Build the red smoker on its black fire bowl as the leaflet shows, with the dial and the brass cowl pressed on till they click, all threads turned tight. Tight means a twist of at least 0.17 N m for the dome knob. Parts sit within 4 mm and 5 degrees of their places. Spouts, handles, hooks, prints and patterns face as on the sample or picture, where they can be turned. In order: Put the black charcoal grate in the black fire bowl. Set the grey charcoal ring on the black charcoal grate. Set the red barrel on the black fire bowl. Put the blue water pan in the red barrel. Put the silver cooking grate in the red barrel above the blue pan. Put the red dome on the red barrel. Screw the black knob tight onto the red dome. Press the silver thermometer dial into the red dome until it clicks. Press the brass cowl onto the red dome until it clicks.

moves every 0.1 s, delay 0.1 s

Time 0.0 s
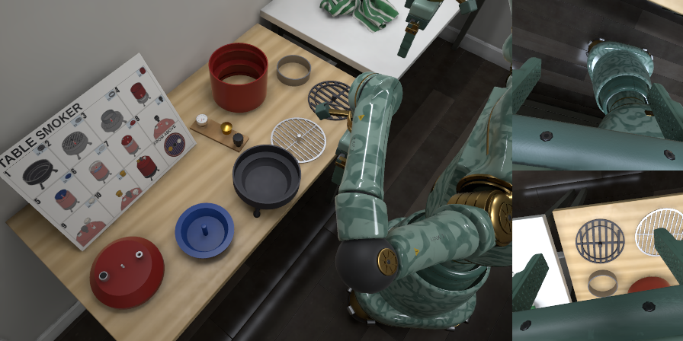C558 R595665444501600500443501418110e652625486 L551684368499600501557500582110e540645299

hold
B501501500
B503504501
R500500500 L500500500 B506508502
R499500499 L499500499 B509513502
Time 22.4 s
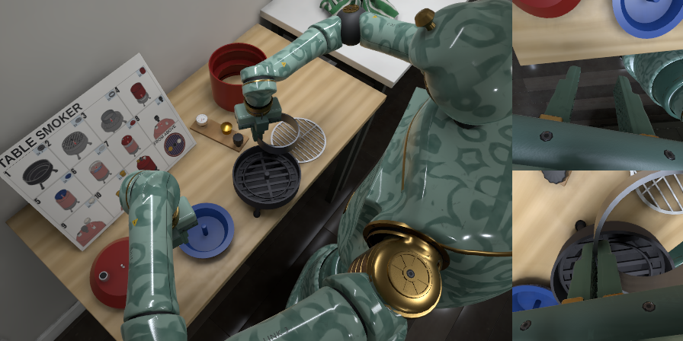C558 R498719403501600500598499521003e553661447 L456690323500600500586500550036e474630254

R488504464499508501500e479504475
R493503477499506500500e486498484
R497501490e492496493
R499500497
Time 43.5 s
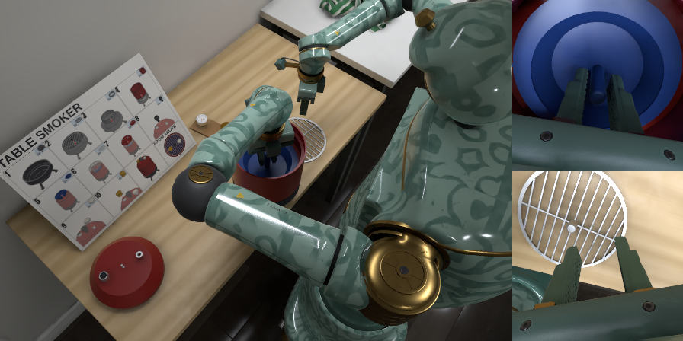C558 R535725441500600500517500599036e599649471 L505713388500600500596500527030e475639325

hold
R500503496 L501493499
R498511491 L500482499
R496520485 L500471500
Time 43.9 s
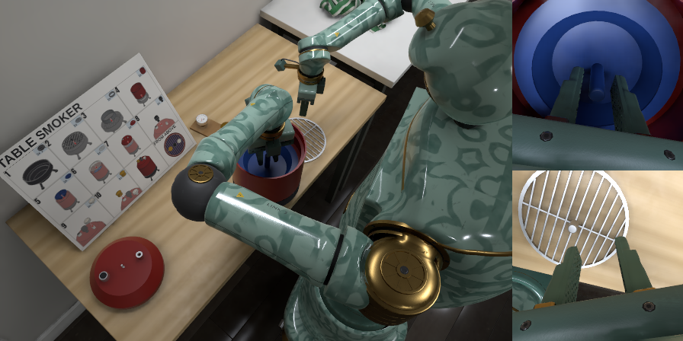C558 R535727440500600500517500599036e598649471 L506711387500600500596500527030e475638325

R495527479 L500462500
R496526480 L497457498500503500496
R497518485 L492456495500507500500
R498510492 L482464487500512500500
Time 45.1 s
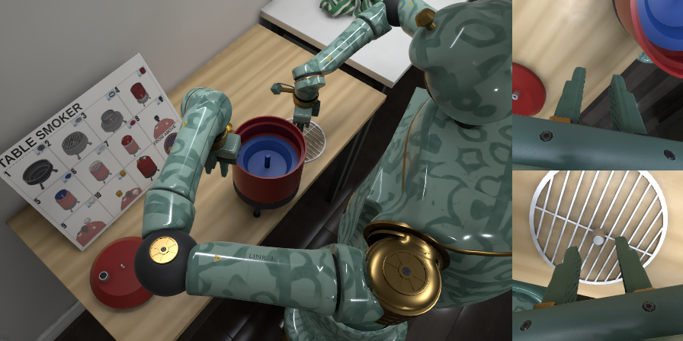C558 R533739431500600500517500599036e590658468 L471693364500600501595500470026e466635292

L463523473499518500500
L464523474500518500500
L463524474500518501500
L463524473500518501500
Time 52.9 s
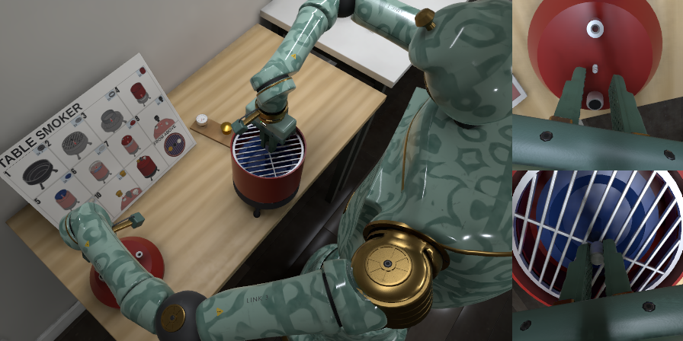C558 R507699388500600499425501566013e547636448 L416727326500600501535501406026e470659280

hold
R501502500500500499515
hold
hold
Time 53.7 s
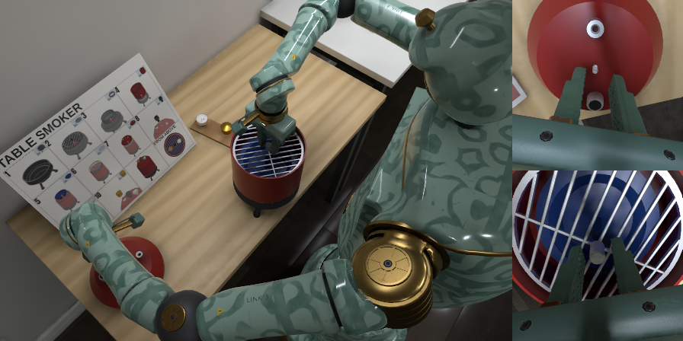C558 R507696388501600499425501566028e547634448 L416729327500600500535500406026e470660281

R505464513500495501500 L499516501
R509467525500492500500 L500515501
R513478538501490500500 L500512500
R516491547501490500500 L501508500500500500474
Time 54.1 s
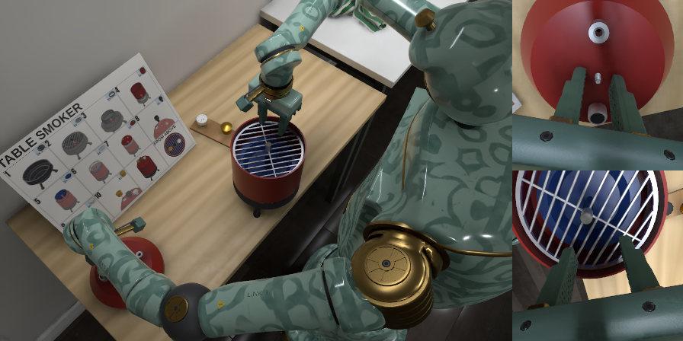C558 R510684398500600500418500557044e556625454 L415735327500600501535500406026e471663285

R517502550500490499500
R517508549500490499500
R517512548501489500500
R516514548501490500500
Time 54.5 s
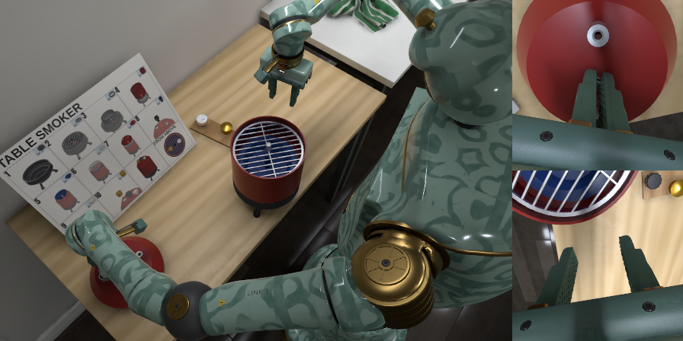C558 R518686419500600500410500544044e574625465 L415736327500600501535500406005e471663285

R516516548501490500500
R516517548501490500500
R516517547501490500500
R515516546500490500500
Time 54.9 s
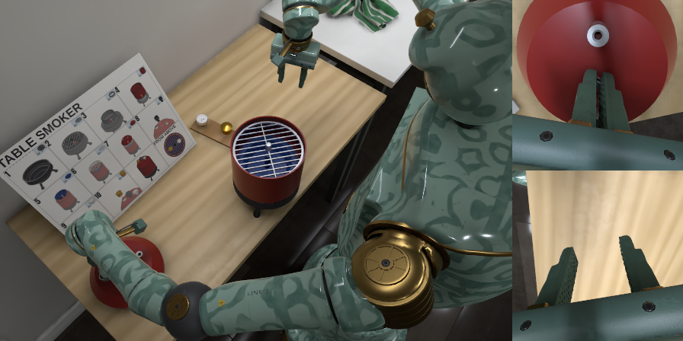C558 R524693437500600500405500532044e586627469 L415736327500600501535501406005e471663285

R515516545500490500500
R513513537501492500500
R509509525501494500500
R505505514
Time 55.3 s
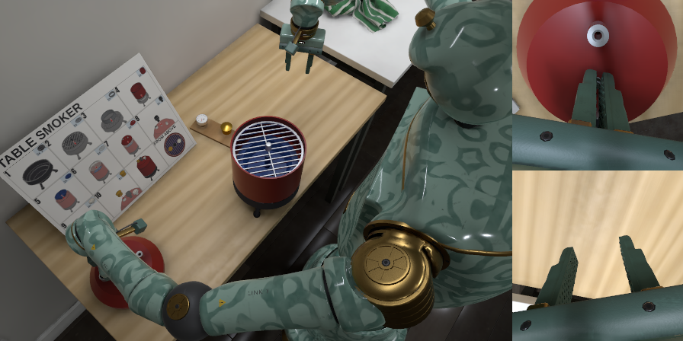C558 R530699456500600500402500518044e599631472 L415736327500600501535501406005e471663285

hold
hold
hold
R500499500
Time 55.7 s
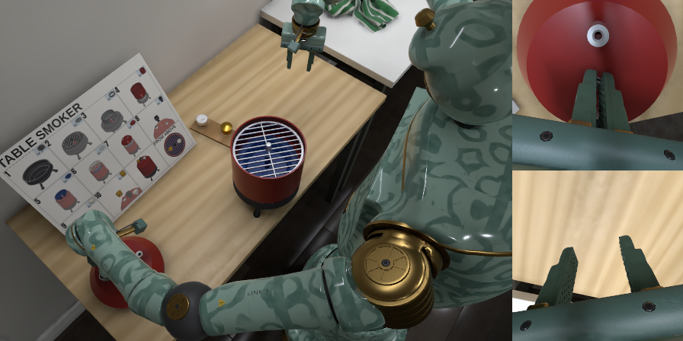C558 R530700457500600500402500517044e600631472 L415736327500600501535501406005e471663285

L500498500
L501489501499498500500
L503477502499496500500
L509463506500491501500
L517454512501487500500
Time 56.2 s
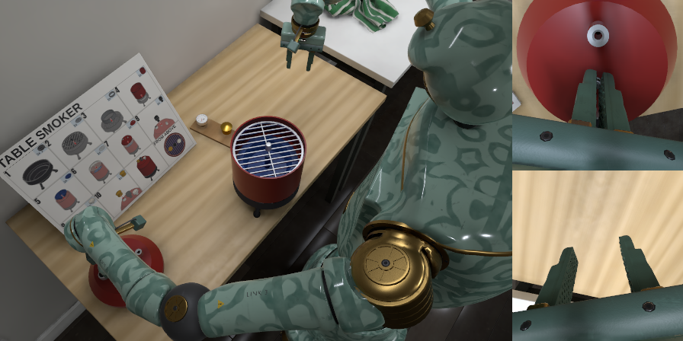C558 R530700457500600500402500517044e600631472 L416732327500600500538499407005e471662283

L524454516500486500500e496477484
L529457520500485500500e496477489
L532460521500485499500e496479494
L533460522500485499500e496478498
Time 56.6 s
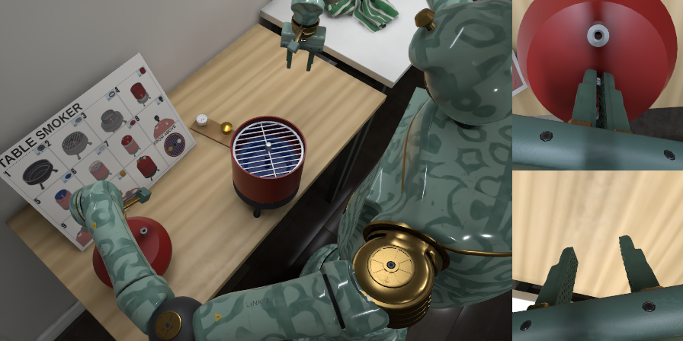C558 R530700457500600500402500517044e600631472 L425714333499600500556500417005e469653276

L533461522500485500500
L533461522501485500500
L534462522501485499500
L535462523500485499500
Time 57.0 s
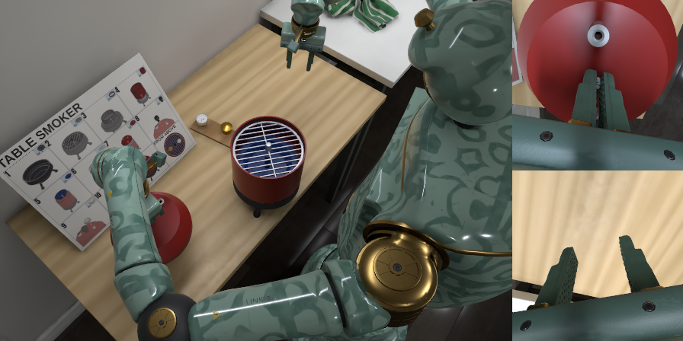C558 R530700457500600500402500517044e600631472 L441696343500600500575501434005e467641276

L535463523500485500500
L536464524500485500500
L538467525500485500500
L540472526500485500500
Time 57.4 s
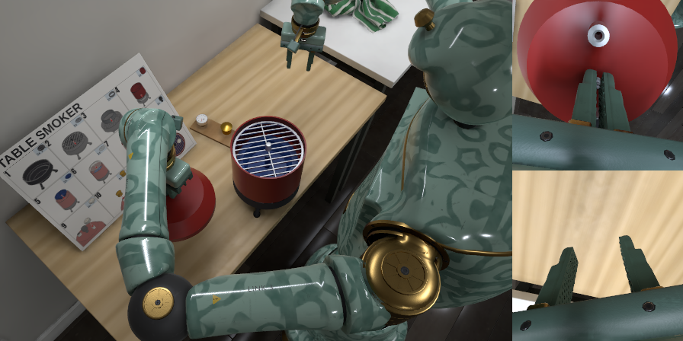C558 R530700457500600500402500517044e600631472 L456682353500600500588500453005e467630283

L543479528500485500500
L545485529500486499500
L545491529500486499500
L545496529501485500500
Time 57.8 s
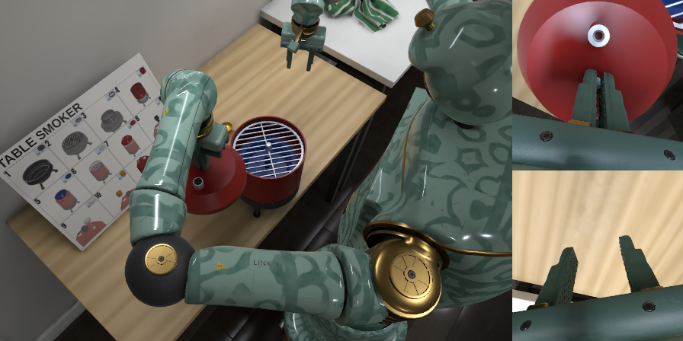C558 R530700457500600500402500517044e600631472 L475674365500600500596500473005e468620295

L544501529501486500500
L540503526500487500500
L530502519500490500500
L520501512500494500500
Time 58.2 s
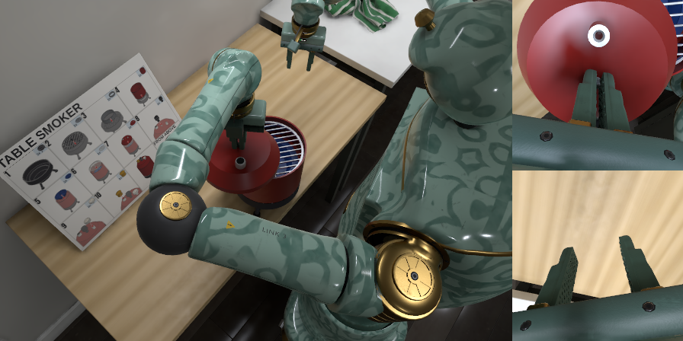C558 R530700457500600500402500517044e600631472 L490675375500600500600500492005e471616306

L509500506
hold
hold
hold
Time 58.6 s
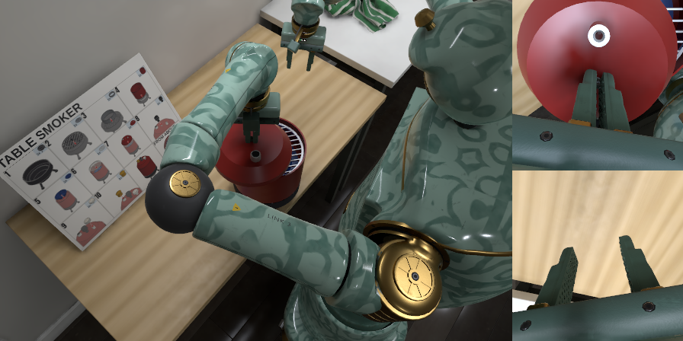C558 R530700457500600500402500517044e600631472 L496676379500600500600500497005e472615311

hold
L501499499
hold
hold
L501498499
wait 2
L506499505501498500500
L513499511501496500500
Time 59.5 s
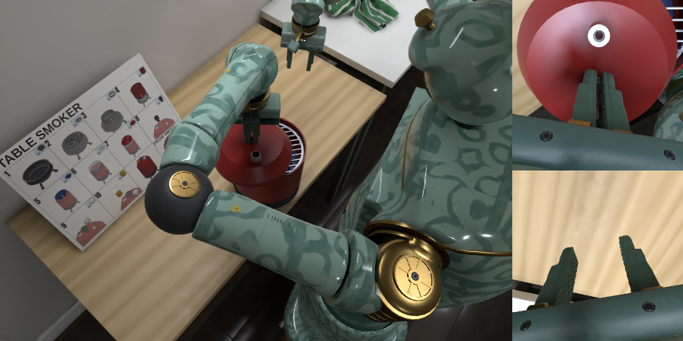C558 R530700457500600500402500517044e600631472 L496676379500600500600500497005e472615312

L518499516501495500500
L519499517501495500500
L517501514501495500500
L513504510501496500500
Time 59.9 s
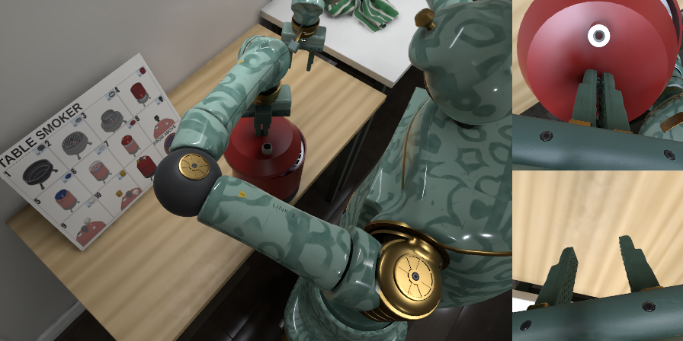C558 R530700457500600500402500517044e600631472 L503676385500600501600500505005e476614319

L507507506
L502509502
L501510500
L501509499
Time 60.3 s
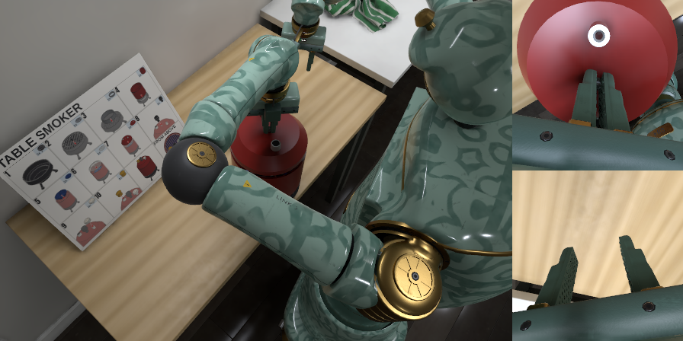C558 R530700457500600500402500517044e600631472 L506680388500600502600500508005e476615322

L501505499
hold
hold
L500500499500500500517
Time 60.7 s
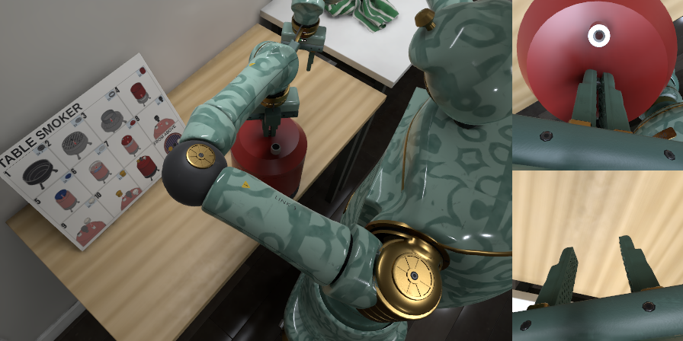C558 R530700457500600500402500517044e600631472 L506682388500600502600500508005e476617322

hold
hold
hold
R496503497 L500493500
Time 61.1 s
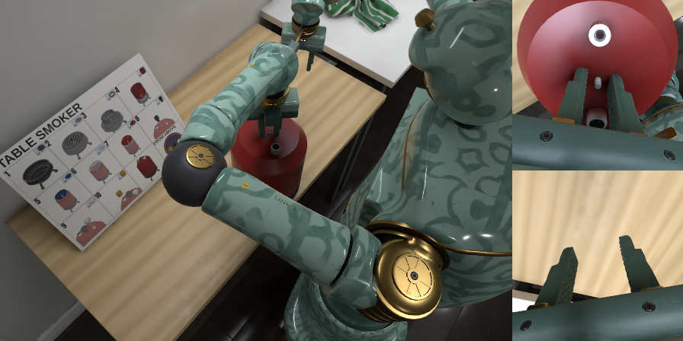C558 R530700457500600500402500517044e600631472 L506683387500600502600500508022e476617322

R488508493 L500480500500499500500
R477514488 L494470491500495500500
R467520482 L484467477499489500500
R461523478 L474474465499485500500
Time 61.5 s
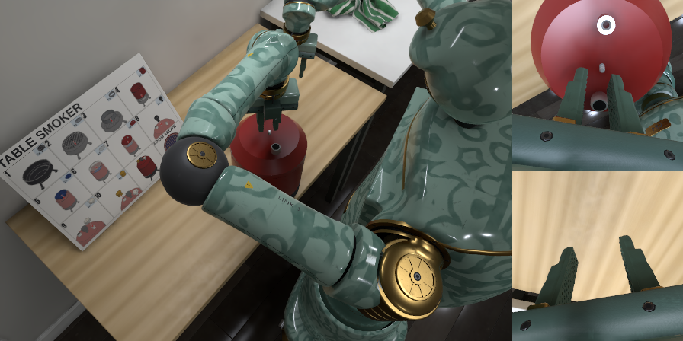C558 R523705454500600500402500517044e594632471 L504673385499600502599500513022e477612320

R460524478 L468486458499485500500e489492453
R461524478 L467498454499485500500
R462525478 L467507453499484500500
R463525476 L467512454499484500500
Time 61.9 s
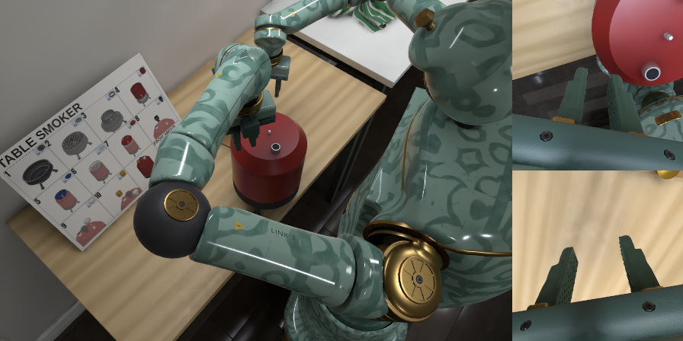C558 R506716445501600500402501517044e574638466 L490669367499600501594500535022e472607300

R464524474 L467514454499485500500
R467524472 L467515454499485500500
R471523469 L467516454499484500500
R478519472 L468517455499484500500
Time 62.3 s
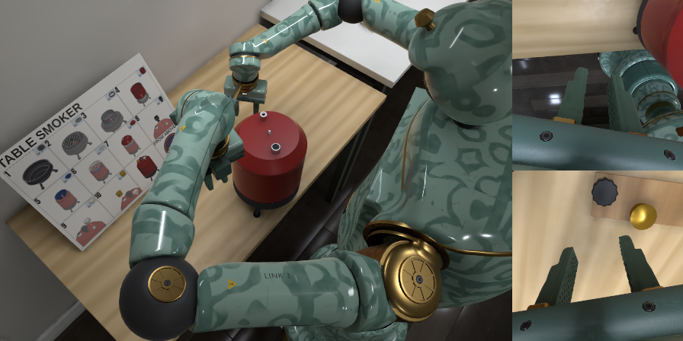C558 R491727433501600500402501517044e558646456 L476675348500600501583500556022e470612279

R487513480 L469517455499485500500
R494507489 L469516456499485500500
R498502496 L470515457499485500500
L475513465499487500500
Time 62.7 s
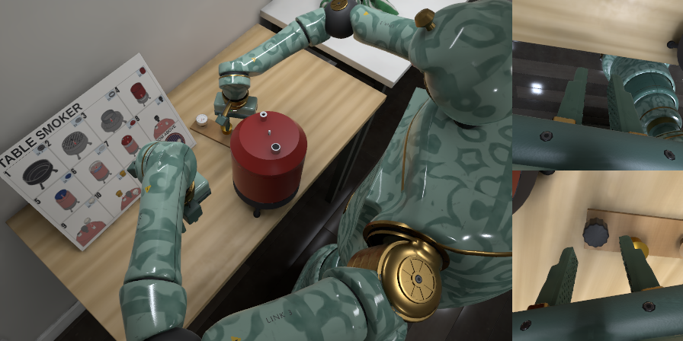C558 R486732426500600500402500517044e550651448 L460683327500600500566499575022e475621257

L482509475499491501500
L490504486499495501500
L496501494
hold
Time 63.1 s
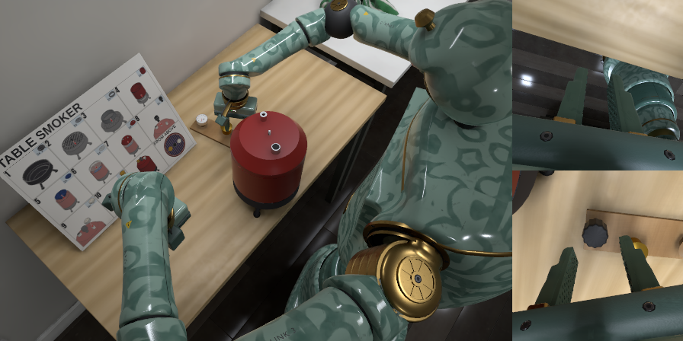C558 R486732426500600500402500517044e550651448 L455686319500600500559500581022e477623252

hold
R501508499
R502518499
R502523500
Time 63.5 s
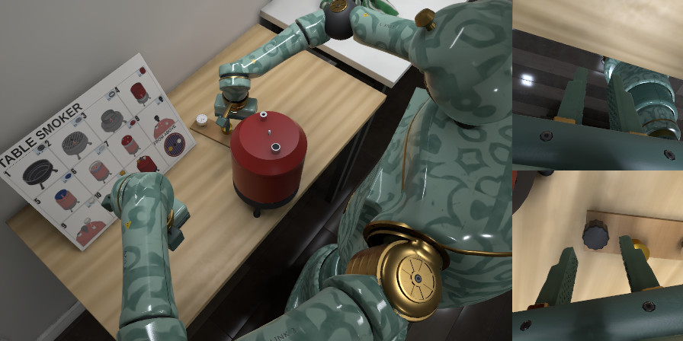C558 R486734426500600500402500517044e550651448 L455686319500600500559500581022e477623252

R502522500
R501519500
R501515500
R500508499
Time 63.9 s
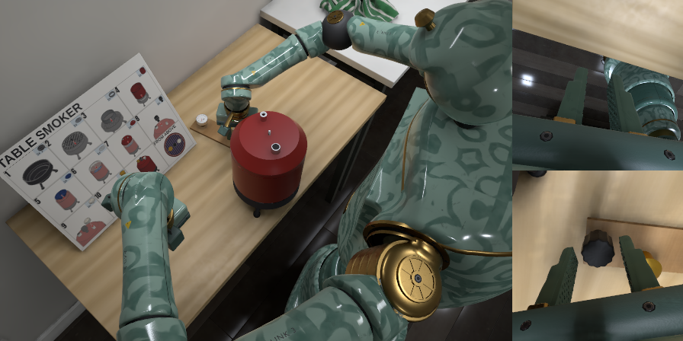C558 R486744426500600500402500517044e549658445 L455686319500600500559500581022e477623252

hold
hold
R500499500500500500460
R500499500500500500460
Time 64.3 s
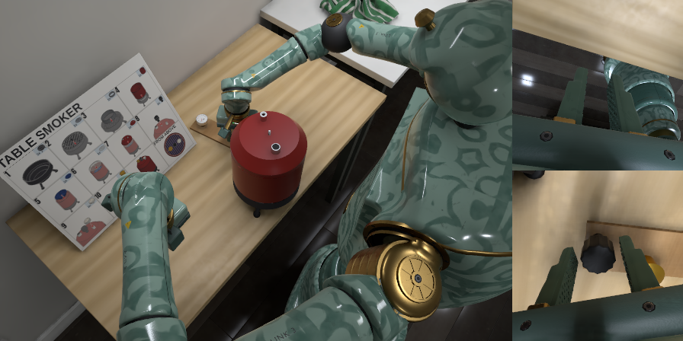C558 R486745426500600500402500517030e549659445 L455686319500600500559500581022e477623252

R500499500500500500470
hold
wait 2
R501491500
R500481500500499500500
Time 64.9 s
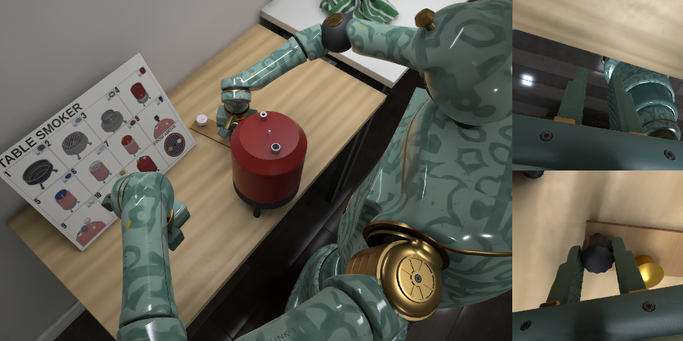C558 R486743426500600500401500517030e549658445 L455686319500600500559500581022e477623252

R497472501500497500500
R493465503500494500500
R488458504500491500500
R486452503500488499500
